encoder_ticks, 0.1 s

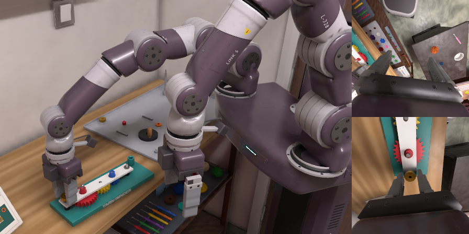R joints -10 63 18 48 0 51 -24, 589 -97 65, 0 0 -100, -56 83 0, 37. L joints -4 14 10 121 0 35 4, 378 169 233, 0 0 -100, 0 100 0, 94. Torso joints 731. Base. Camera 623 717 743, -33 -81 -48, -93 36 5
1935,2770,2251,2595,2047,2623,1776,37,2007,2203,2167,3426,2047,2444,2090,94,731,0,0,2048

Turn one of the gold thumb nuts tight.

1936,2770,2250,2596,2046,2622,1446,37,2007,2203,2167,3426,2047,2444,2090,94,731,0,0,2048
